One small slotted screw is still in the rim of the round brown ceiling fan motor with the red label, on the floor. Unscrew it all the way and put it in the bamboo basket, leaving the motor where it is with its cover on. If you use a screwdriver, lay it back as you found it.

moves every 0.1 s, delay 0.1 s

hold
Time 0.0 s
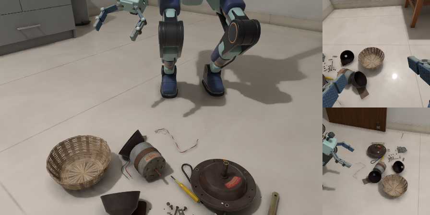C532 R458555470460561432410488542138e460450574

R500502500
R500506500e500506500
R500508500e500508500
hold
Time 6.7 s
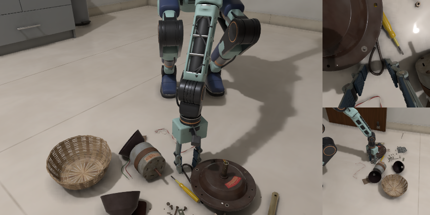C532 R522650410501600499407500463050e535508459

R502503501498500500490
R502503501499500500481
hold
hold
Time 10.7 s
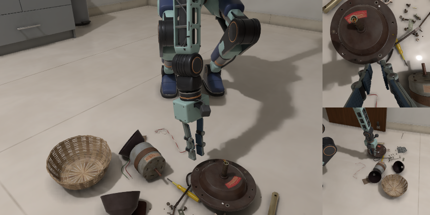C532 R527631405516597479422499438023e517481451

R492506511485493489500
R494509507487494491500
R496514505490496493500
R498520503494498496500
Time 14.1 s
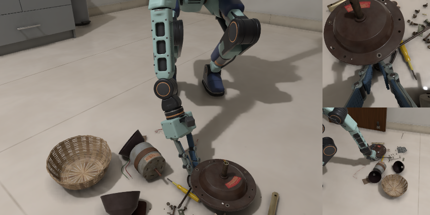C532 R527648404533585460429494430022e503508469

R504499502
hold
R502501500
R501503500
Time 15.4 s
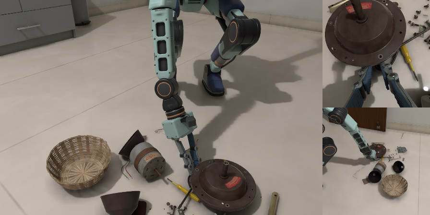C532 R528648404533585460429495430023e504508469

R494503514
R493502516
R492499515
R492499515
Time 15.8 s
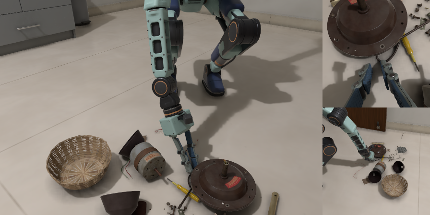C532 R525649410533586460429495430023e499508471

R492500515
R492500515
R493500514
R494500510
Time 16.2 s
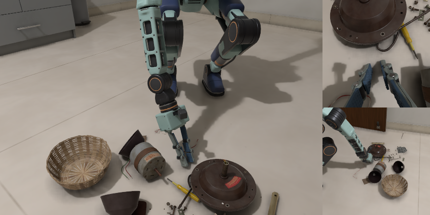C532 R522649416533586460429495430023e492507476

R497501507
R499500503
hold
R499500500
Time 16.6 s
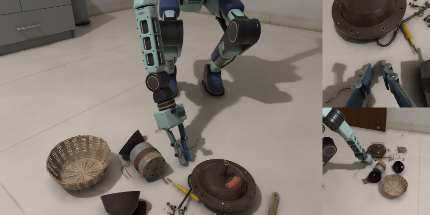C532 R521649418533586461429495430023e489507479

hold
hold
hold
R500495500500500500504
R501490500500501500525
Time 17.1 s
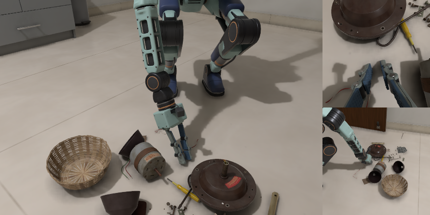C532 R520649418533586461429496430023e489507478

R501485500501503498500
R503483499501506496537
R504484498501510493500
R506488499502512491532
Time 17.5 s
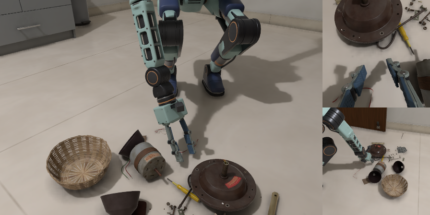C532 R521643418534585460425498433060e483503481

R506489498502514490500
R507490498502515490537
R507490498502515489500
R507490498503515489534
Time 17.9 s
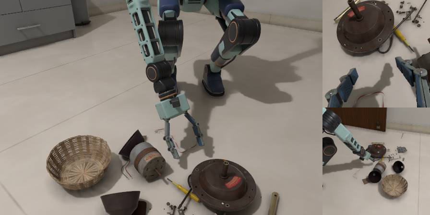C532 R523638417536582455414511450101e479504487

R507491497503515490500
R508493496502514491500
R504496497501509494500
R502498499e500498497
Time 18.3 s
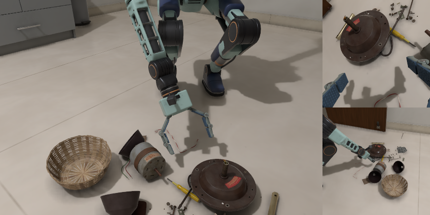C532 R526634416538578450408526471135e475508496

Re502490485
Re505486477
Re508482469
Re513480465
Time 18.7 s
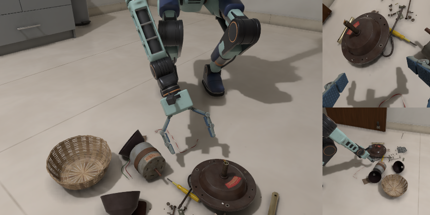C532 R527634416538577449408528474135e476505492

R499500500e518481464
Re522483465
Re525486466
Re528488468
